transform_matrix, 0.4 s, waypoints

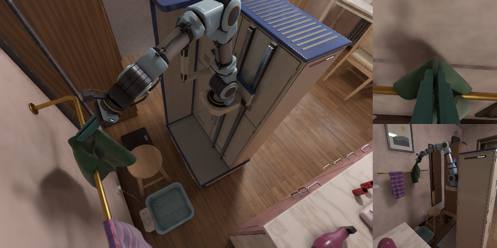R 286 -773 1404, -2 -82 -58, -100 2 0, 5. Camera 662 -626 1899, -46 26 -85, 47 89 2
matrix: -0.010 -1.000 -0.016 0.286 -0.576 0.019 -0.817 -0.773 0.818 0.001 -0.576 1.404; gripper: 0.005

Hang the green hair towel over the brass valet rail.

matrix: -0.005 -1.000 -0.011 0.286 -0.584 0.012 -0.812 -0.775 0.812 0.002 -0.584 1.353; gripper: 0.000
